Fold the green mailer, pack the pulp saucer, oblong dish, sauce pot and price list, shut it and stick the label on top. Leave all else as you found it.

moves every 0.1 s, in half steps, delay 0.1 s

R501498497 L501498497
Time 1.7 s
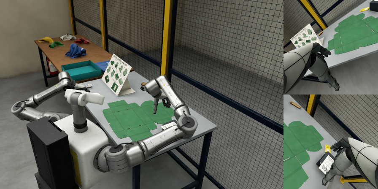C529 R534712588500600500570500571104t509490633i525612635m507613635r489613631e560684497 L392724635500600500430500429104t509510633i525388635m506387635r489387631e306714579

R501496497 L501494497
R499488498e499492503 L501488497e501490502
R498480497e499482503 L498480497e500480500
R500470496e498474501 L498470497e500470500
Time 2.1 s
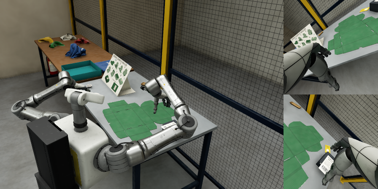C529 R534710588500600500570500571104t509490633i525612635m507613635r489613631e560681497 L392721635500600500430500429104t509510633i525388635m506387635r489387631e306712579

R500464496e498468501 L500462496e502464503
R501454497e499460503 L501452497e503458505
R501446497e497454504 L501446497e503452505
R501448497e499454503 L499450498e502452503
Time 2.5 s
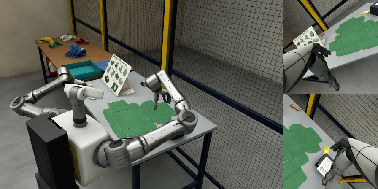C529 R534700588500600500570500571104t509490633i525612635m507613635r489613631e559673497 L392712635500600500430500429104t509510633i525388635m506387635r489387631e306703580

R498454497e499456503 L498454497e501452502
R501456497e499458503 L500456496e500454500
R501454497e499456503 L501452497e501452502
R501452497e499456503 L501452497e501452502
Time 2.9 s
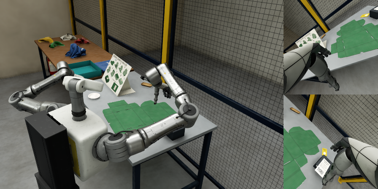C529 R534691588500600500570500571104t509490633i525612635m507613635r489613631e559663497 L392702635500600500430500429104t509510633i525388635m506387635r489387631e306694579

R500452496e499456503 L501452497e501452502
R498454497e499456503 L500454496e501454502
R500454496e498454501 L498452497e501452502
R501456497e498458501 L499454498e501456502
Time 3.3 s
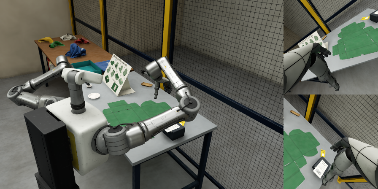C529 R534681588500600500570500571104t509490633i525612635m507613635r489613631e559653497 L392693635500600500430500429104t509510633i525388635m506387635r489387631e306684579

R501458497e499462503 L501458497e501458502
R499456498e499460503 L501456497e501454502
R500454496e499458503 L500454496e501454502
R500452496e499456503 L500452496e501454502
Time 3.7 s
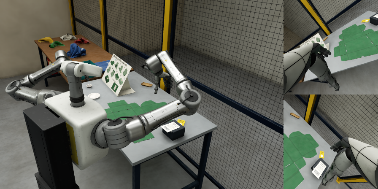C529 R534672588500600500570500571104t509490633i525612635m507613635r489613631e559644497 L392684635500600500430500429104t509510633i525388635m506387635r489387631e306675579

R500454496e499456503 L500452496e501452502
R501452497e499454503 L501452497e501450502
R501452497e499454503 L501450497e501450502
R500452496e499454503 L500450496e501452502
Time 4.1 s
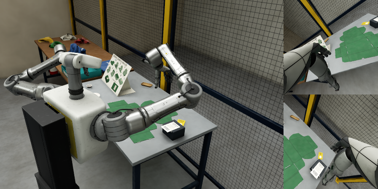C529 R534662588500600500570500571104t509490633i525612635m507613635r489613631e559634497 L393674635500600500430500429104t509510633i525388635m506387635r489387631e306665579

R500452496e499454503 L500450496e501452502
R500452496e499454503 L500452496e501452502
R499450498e497454504 L499452498e501452502
R499454498e499458503 L499454498e501454502
